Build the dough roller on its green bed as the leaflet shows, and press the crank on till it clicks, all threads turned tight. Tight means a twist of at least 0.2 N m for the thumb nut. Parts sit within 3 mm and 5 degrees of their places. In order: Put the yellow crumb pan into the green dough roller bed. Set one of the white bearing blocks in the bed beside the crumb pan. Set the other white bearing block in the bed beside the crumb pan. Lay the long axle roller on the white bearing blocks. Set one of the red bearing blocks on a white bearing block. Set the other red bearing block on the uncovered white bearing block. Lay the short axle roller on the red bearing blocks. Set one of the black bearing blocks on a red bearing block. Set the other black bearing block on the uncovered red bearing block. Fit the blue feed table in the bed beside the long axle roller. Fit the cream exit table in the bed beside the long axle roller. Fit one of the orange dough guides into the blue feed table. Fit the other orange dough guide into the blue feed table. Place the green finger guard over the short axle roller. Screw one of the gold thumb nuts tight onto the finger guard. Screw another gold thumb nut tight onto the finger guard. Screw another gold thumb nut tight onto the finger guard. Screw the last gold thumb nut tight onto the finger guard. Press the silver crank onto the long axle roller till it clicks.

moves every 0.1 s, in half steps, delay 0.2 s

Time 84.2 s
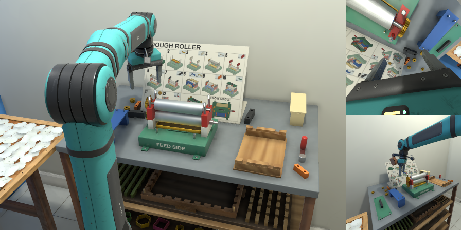C530 R457645552496599516404501473096

R449580544512556503500
R456586541512552502500
R467584537510546500500
R479578531508536500500
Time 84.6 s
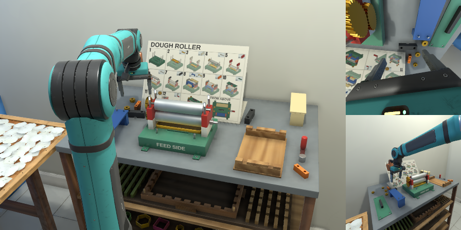C530 R448660561502597523400500509096

R490564521504524500500
R496544513504512499500
R499526506
hold
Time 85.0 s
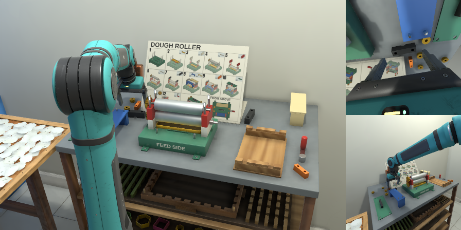C530 R446671565506597525403500523096

R501500498500500500500
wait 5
R502498500
hold
hold
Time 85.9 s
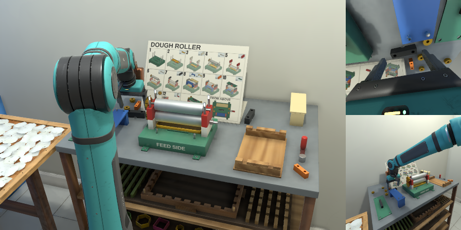C530 R446673565506597525403500523096

hold
R500510502
R501522504
R502538508
R502542510
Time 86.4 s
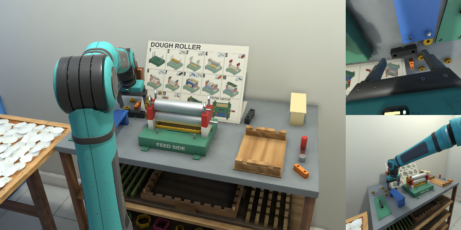C530 R446675566506597525403500523096

R502538508
R501526506
R500510502502500500500
R500502500
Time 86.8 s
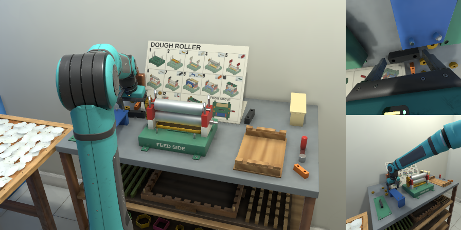C530 R447681568506597525403500523096

hold
hold
R500498498500500500472
hold
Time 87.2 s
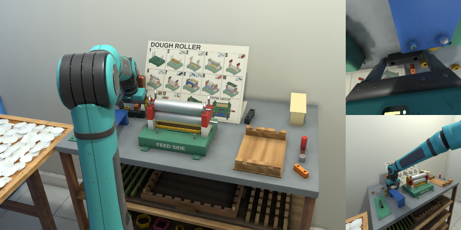C530 R447682568506597525403500523096

hold
hold
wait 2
R500482498
R500464498500498500500
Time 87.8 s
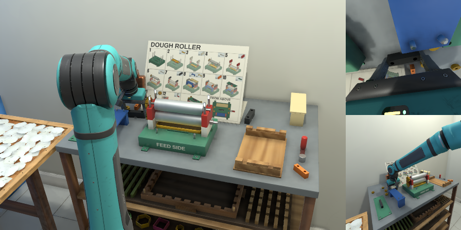C530 R447683568506597525403500523079

R501434496500486500500
R504412493500472500500
R509398484500456500500
R515396478500446500500
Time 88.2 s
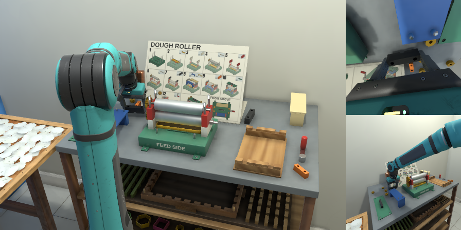C530 R447673567504597526401500515079

R520402470500440500500
R523408464500436502500
R523414460500434502500
R526418457500432500500
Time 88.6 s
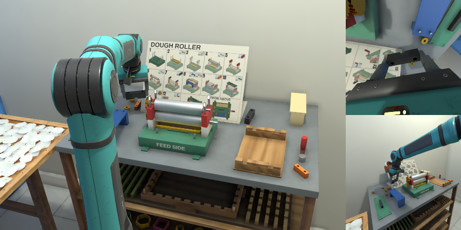C530 R451652562493597525404500473079

R532422452500432500500
R535426446498432499500
R537432441498434499500
R539440434498434499500
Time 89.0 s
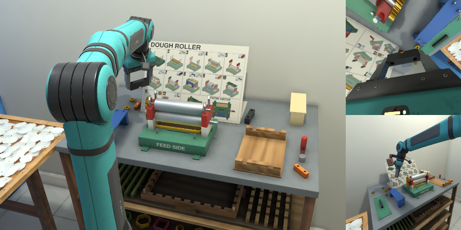C530 R457638553483597520425500434079

R546450424500438500500
R547468419500444500500
R542496426500454500500
R530522443497466499500
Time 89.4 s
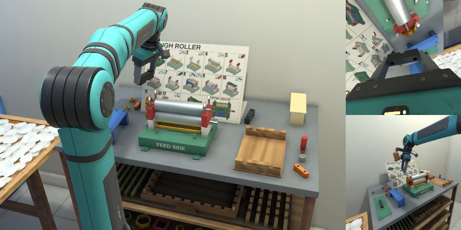C530 R465630539476596512455501410079

R517534466497480499500
R507532484
R502516493
hold
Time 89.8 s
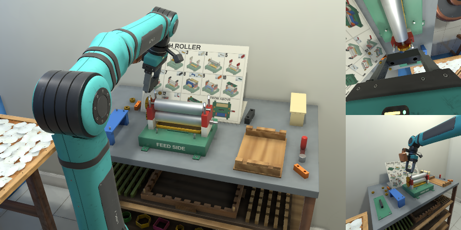C530 R468635533475597508467500406079

R499500498
hold
hold
hold
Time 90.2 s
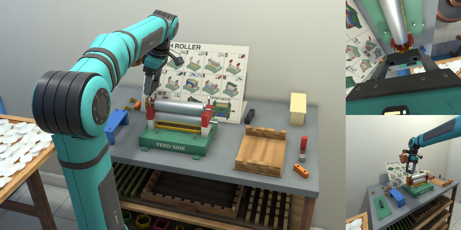C530 R468636533475597508467500406079

R497502499500498500500
R496506499
R497510499
R499510498
R499510496
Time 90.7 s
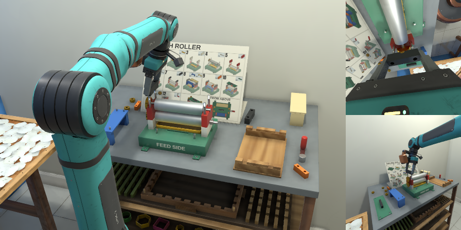C530 R468638534475597508468500405079

R499510498
R499510498
R499510498
R499510498
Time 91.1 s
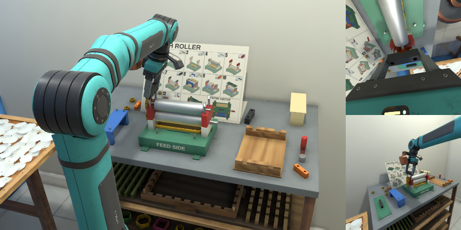C530 R468640533475597508468500405079

R499510498
R499510498
R499510498
hold
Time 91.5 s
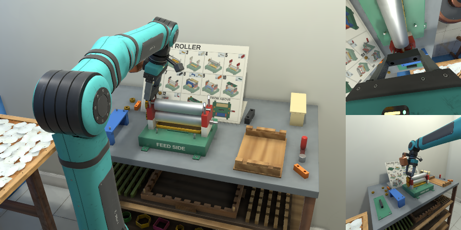C530 R468642533475597508467500405079

hold
hold
R499512498
R497528499
R497534499
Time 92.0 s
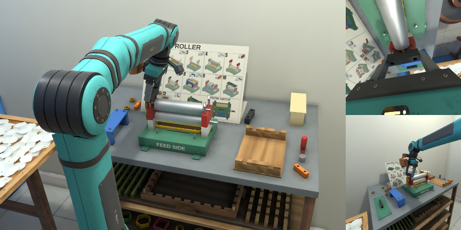C530 R468643533475597508468500405079

R499526498
R499514496
hold
R499500498502500499500
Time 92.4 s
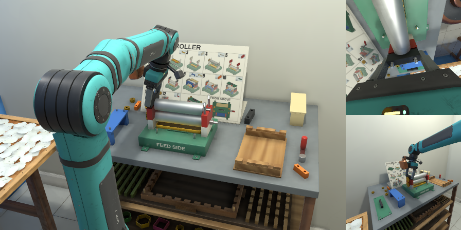C530 R468649533475597508468499405079

hold
hold
R499500498500500500510
R499500498500500500508
hold
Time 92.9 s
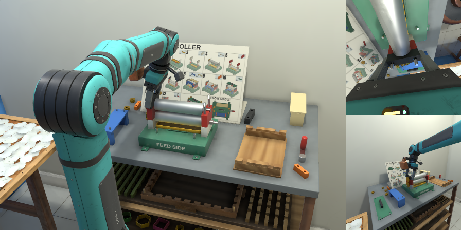C530 R468649533475597508468500405080

hold
R499494498
R503482497
R511464496
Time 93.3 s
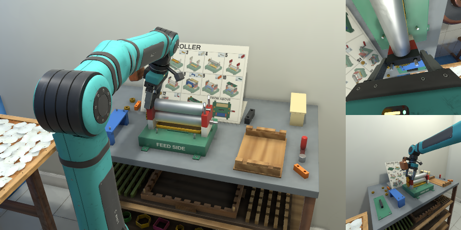C530 R468650533475597508468500405087

R529436492
R554416490501500504500
R588422491503502508500
R618444491504502511509
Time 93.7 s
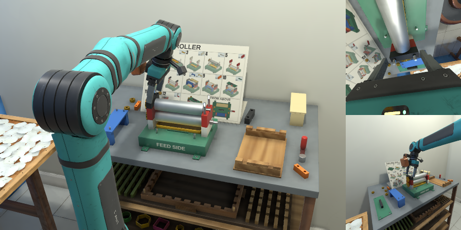C530 R475638532474596509468500405087

R635468493505504515500
R642482495508504516500
R644494498508504516500
R640504500506504517500
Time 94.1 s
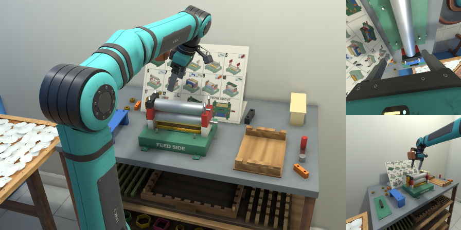C530 R499632531465593514465500406096

R638514504507506519500
R636524508510506520500
R634534512510506520500
R630544517507506519500
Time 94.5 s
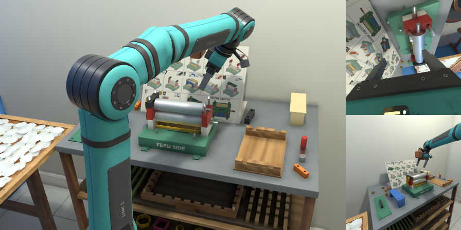C530 R526635533454586520462501407096

R624554522508504518500
R619562525510504518500
R614570527510504518500
R609574529509506516500
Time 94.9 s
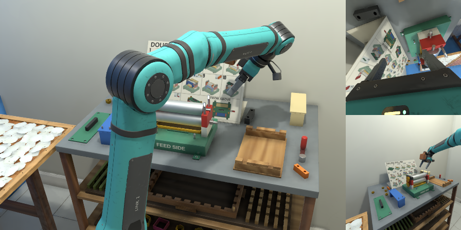C530 R549646537444579526459501409096

R601584534507504515500
R586590538506504513500
R555590536505504511500
R522580532505502506500
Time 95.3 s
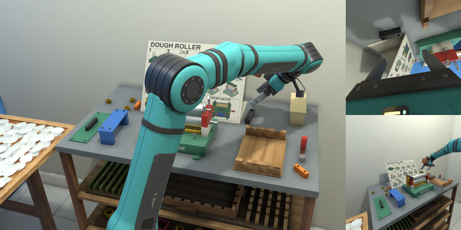C530 R566660543438572530457501410096

R497554521504502503500
R487534515
R487512506
R492504502
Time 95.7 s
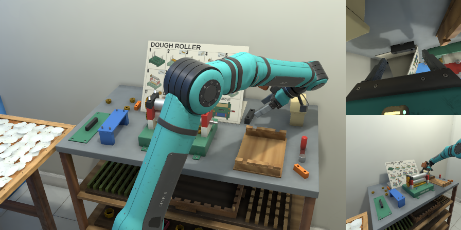C530 R568672548436569533456501410096

hold
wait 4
R497496499
hold
hold
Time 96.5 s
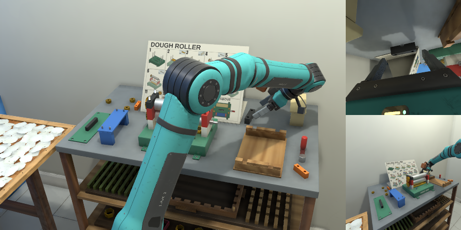C530 R567673548436570533456501410096

hold
R487506502
R477516507501500502500
R467530514
R463534516
R469530513
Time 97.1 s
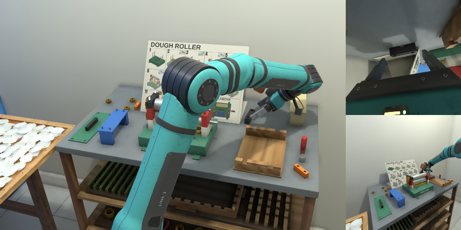C530 R564676550436569533456501410096

R478518509
R488508504
hold
hold
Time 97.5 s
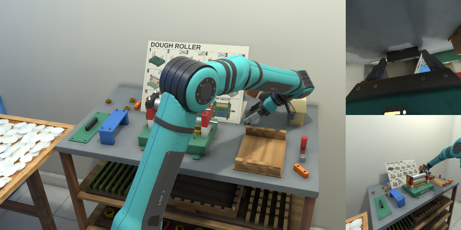C530 R560681552436569533456501410096

R499496498500500500472
hold
hold
hold
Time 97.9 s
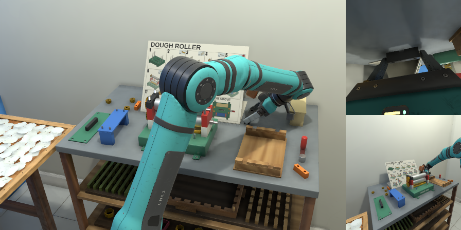C530 R560681552435569533456501410079

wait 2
R497482499
R498462496
R496428488
R495402476
R485384456500498500500
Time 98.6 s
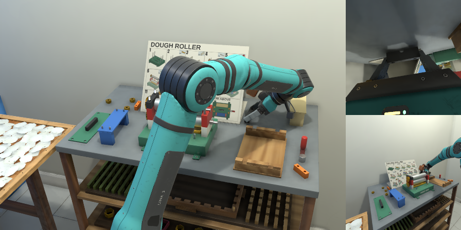C530 R560675552435569533456501410079

R473382437500496500500
R457386425500494500500
R440392422500492500500
R425398425500490500500
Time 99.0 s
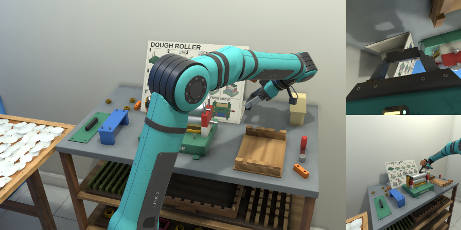C530 R557656544435569532457501410079

R415406429500488500500
R404414435500488500500
R395424440500490500500
R386438444500492500500
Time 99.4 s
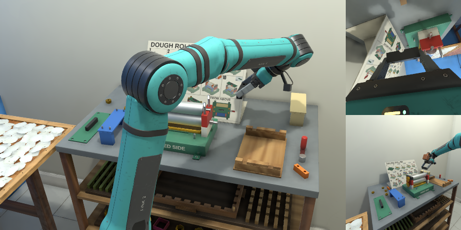C530 R543638530434569528463502407079

R384458447498494501500
R400492458
R425520469
R456534483
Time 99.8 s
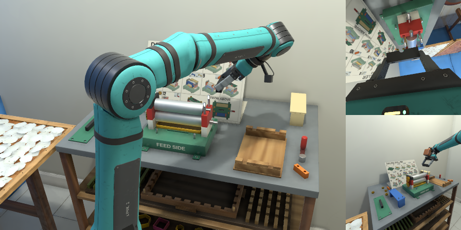C530 R522628520433570524467501406079

R480530492
R495516498
hold
hold
